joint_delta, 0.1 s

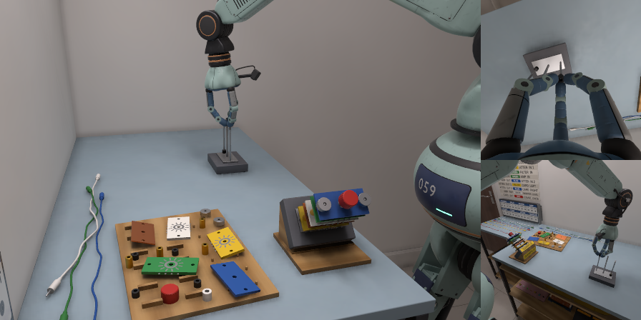R joints 44 53 67 0 64 -89, 432 -433 144, -11 4 -99, 70 71 -5, 6, tips 0 -13 147, 11 7 147, -6 3 146. Torso joints 320. Base. Camera 708 654 405, -26 -91 -32, -96 28 0

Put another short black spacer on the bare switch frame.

R499514501500485501494t500503499i497495498m501499499 B500500500
